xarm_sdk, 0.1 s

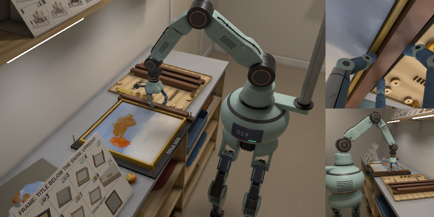R 59 -498 57, -2 0 -100, -100 3 2, 59, tips 0 -14 148, 42 27 147, -41 27 147. Base. Camera 1407 156 1110, -74 -33 -59, -42 91 1
arm.set_servo_cartesian([59.1, -498.3, 57.3, 179.0, -0.2, -91.5])
arm.set_gripper_position(355)
arm.move_thumb(0.0, -14.4, 148.1)
arm.move_index(41.7, 26.6, 146.7)
arm.move_middle(-41.4, 26.6, 147.0)
base.move(0.0, 0.0, 0.0)

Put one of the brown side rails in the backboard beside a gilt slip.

arm.set_servo_cartesian([57.8, -498.3, 55.3, 178.8, -0.1, -91.4])
arm.set_gripper_position(509)
arm.move_thumb(0.0, -22.6, 145.5)
arm.move_index(58.1, 31.2, 145.8)
arm.move_middle(-58.4, 31.3, 146.0)
base.move(0.1, 0.0, 0.0)
